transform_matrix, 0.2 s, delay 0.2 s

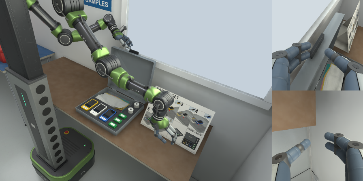R 36 -919 257, 5 -57 -82, 8 -82 57, 30, tips 0 -24 146, 12 23 147, -12 23 147. L 492 -343 446, 33 -69 -64, -91 -42 -2, 29, tips 0 23 146, 12 -22 147, -12 -23 147. Base. Camera -578 -1057 982, 70 40 -59, 55 -83 9
right matrix: 0.995 0.080 0.052 0.036 0.096 -0.817 -0.569 -0.919 -0.003 0.571 -0.821 0.257; gripper: 0.030; thumb: 0.000 -0.024 0.146; index: 0.012 0.023 0.147; middle: -0.012 0.023 0.147
left matrix: 0.251 -0.909 0.331 0.492 -0.589 -0.415 -0.693 -0.343 0.768 -0.021 -0.640 0.446; gripper: 0.029; thumb: 0.000 0.023 0.146; index: 0.012 -0.022 0.147; middle: -0.012 -0.023 0.147
base: 0.000 0.000 0.000

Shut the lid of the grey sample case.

right matrix: 0.996 0.074 0.046 0.034 0.087 -0.818 -0.568 -0.932 -0.004 0.570 -0.822 0.260; index: 0.012 0.022 0.147
left matrix: 0.250 -0.909 0.334 0.513 -0.587 -0.417 -0.693 -0.350 0.770 -0.023 -0.638 0.442
